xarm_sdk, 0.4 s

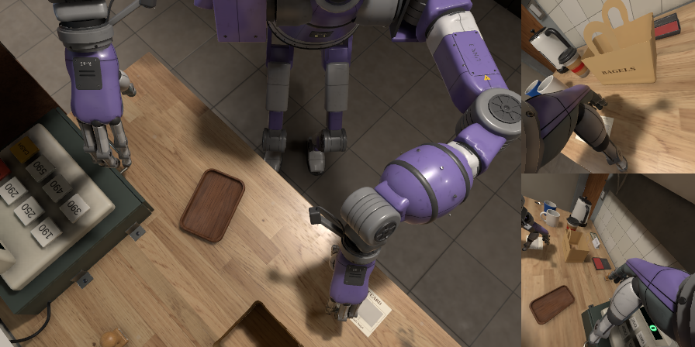R 433 -350 1224, 0 0 -100, 100 0 0, 96, tips 15 -12 123, 21 106 124, 4 106 125, -13 107 122. L 637 -2 962, -12 -2 -99, -99 8 12, 96, tips 15 12 123, 21 -106 124, 4 -106 125, -13 -107 122. Camera 712 -140 1804, -33 -1 -94, -1 100 0
right.set_servo_cartesian([433.2, -350.0, 1224.5, 179.9, 0.0, 90.0])
right.set_gripper_position(850)
right.move_thumb(14.9, -12.0, 123.1)
right.move_index(21.1, 105.6, 124.2)
right.move_middle(3.9, 106.3, 125.3)
right.move_ring(-12.6, 106.7, 121.6)
left.set_servo_cartesian([637.0, -2.1, 962.0, 173.1, -1.5, -94.6])
left.set_gripper_position(850)
left.move_thumb(15.1, 12.0, 123.1)
left.move_index(21.1, -105.7, 124.2)
left.move_middle(4.0, -106.2, 125.3)
left.move_ring(-12.5, -106.9, 121.5)

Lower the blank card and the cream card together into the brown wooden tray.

right.set_servo_cartesian([433.0, -349.9, 1224.5, 180.0, 0.0, 90.0])
left.set_servo_cartesian([638.3, -2.4, 932.7, 173.3, -1.6, -94.7])
